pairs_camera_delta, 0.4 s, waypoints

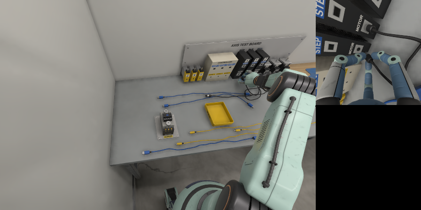R 596 -186 929, 1 -27 96, -3 96 27, 14, tips 0 -15 145, 14 8 146, -12 7 146. Base. Head -8 54. Camera 1542, 0 -59 -81

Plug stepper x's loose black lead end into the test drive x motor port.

position x=-3 y=-12 z=+8 rotation rx=+4.1 ry=-1.2 rz=-2.4 grip=-14 thumb thumb_x=+0 thumb_y=+9 thumb_z=-5 index index_x=-25 index_y=-9 index_z=-15 middle middle_x=+25 middle_y=-8 middle_z=-16 | base forward=+0 left=+0 turn_left=+0.0
